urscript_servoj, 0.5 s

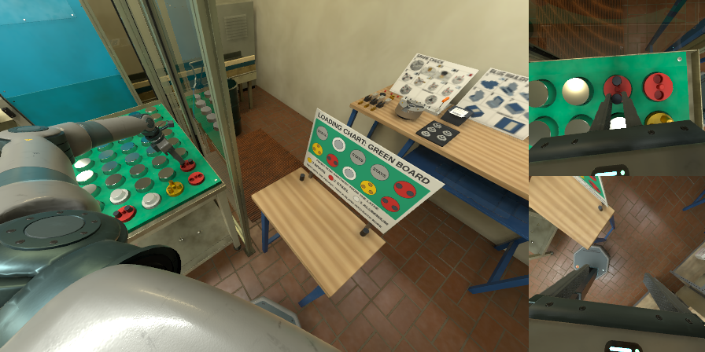R joints 130 75 -95 139 -57 104 -113, 333 -358 485, 0 0 -100, 0 -100 0, 128. L joints 52 74 -74 64 101 -54 -40, 551 712 88, 24 -10 -96, -39 -92 0, 23. Torso joints 941. Base. Head 25 50. Camera 124 34 762, 58 27 -77, 42 -91 0
servoj([2.2772, 1.3173, -1.6620, 2.4226, -0.9998, 1.8137, -1.9718]) # right
rq_move(0) # right
servoj([0.9036, 1.2998, -1.2994, 1.1218, 1.7688, -0.9437, -0.7016]) # left
rq_move(210) # left
set_torso([0.941])
set_base([0.000, 0.000, 0.0000])
set_head([0.4368, 0.8714])

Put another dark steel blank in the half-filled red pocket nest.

servoj([0.8848, 1.2874, -1.3003, 1.1074, 1.7731, -0.9255, -0.7105]) # left
rq_move(255) # left
set_base([0.000, 0.000, 0.0004])
